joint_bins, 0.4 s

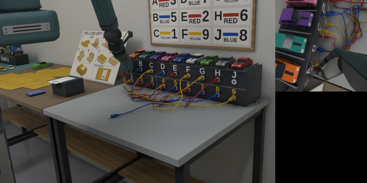R joints -41 71 83 -4 139, 559 442 97, 34 81 -47, 17 -54 -82, 0, tips 16 37 124, 16 57 126, 7 44 65. Torso joints 809. Base. Camera -28 -909 407, 41 87 -28, 89 -44 -7

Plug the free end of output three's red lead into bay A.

128 131 97 189 139 0 128 128 128 128 128 128 128 129 127 128 128 128 128
